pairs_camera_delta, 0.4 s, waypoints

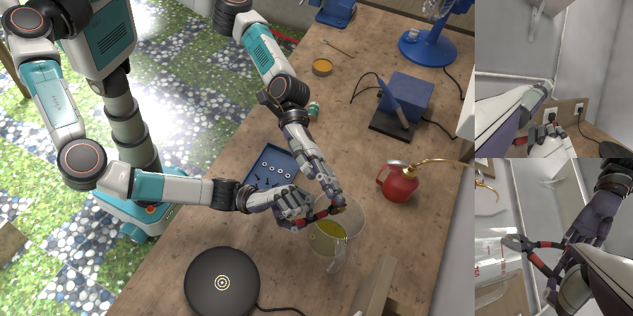R 149 139 769, 63 68 -38, 47 -72 -51, 0, tips 20 37 104, 19 59 103, 7 32 69, -8 29 64, -17 31 56. L 99 63 735, -40 92 0, -71 -31 64, 26, tips 55 -104 74, 26 -140 93, 4 -150 97, -18 -142 92, -40 -121 79. Camera 905, 1 -58 -82

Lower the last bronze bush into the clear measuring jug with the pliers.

R: position x=+21 y=+0 z=+4 rotation rx=-7.7 ry=-13.8 rz=+1.7 grip=+1 thumb thumb_x=+2 thumb_y=+19 thumb_z=-14 index index_x=+2 index_y=-11 index_z=-6 middle middle_x=+0 middle_y=+1 middle_z=+0 ring ring_x=+0 ring_y=+0 ring_z=-1 little little_x=+1 little_y=+0 little_z=+0 | L: position x=+29 y=-3 z=+4 rotation rx=-6.6 ry=-12.4 rz=+1.1 grip=+1 thumb thumb_x=+1 thumb_y=+1 thumb_z=+1 index index_x=+0 index_y=+0 index_z=+0 middle middle_x=+0 middle_y=-1 middle_z=-1 ring ring_x=+0 ring_y=+0 ring_z=+0 little little_x=+1 little_y=+3 little_z=+4
